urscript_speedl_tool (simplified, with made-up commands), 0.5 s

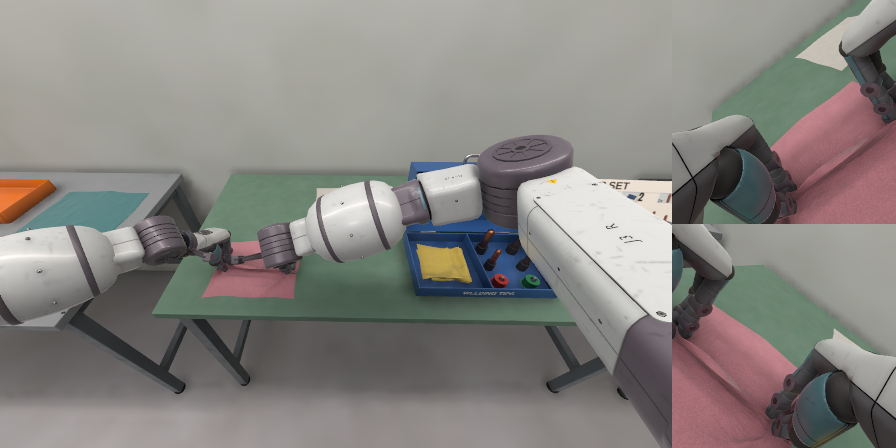R -148 624 465, 1 100 0, -9 0 100, 0, tips 22 48 154, 37 59 154, 6 59 154. L -338 624 476, -1 100 0, -16 0 -99, 0, tips 21 -45 154, 30 -63 155, 6 -60 154. Base. Head 0 44. Camera 645, 0 69 72, 100 0 0

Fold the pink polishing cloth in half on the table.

right: speedl(in_tool([0.000, 0.000, 0.002, 0.00, 0.00, 0.00]), a=5)
right: rq_move(254)
right: set_thumb([0.000, 0.000, 0.000])
right: set_index([0.000, -0.001, 0.000])
right: set_middle([0.000, 0.000, 0.000])
left: speedl(in_tool([0.000, 0.000, 0.000, 0.00, 0.00, 0.00]), a=5)
left: rq_move(254)
left: set_thumb([0.002, -0.013, -0.006])
left: set_index([-0.001, 0.007, -0.003])
left: set_middle([0.001, 0.003, -0.001])
set_base([0.000, 0.000, 0.000])
set_head([0.00, 0.00])
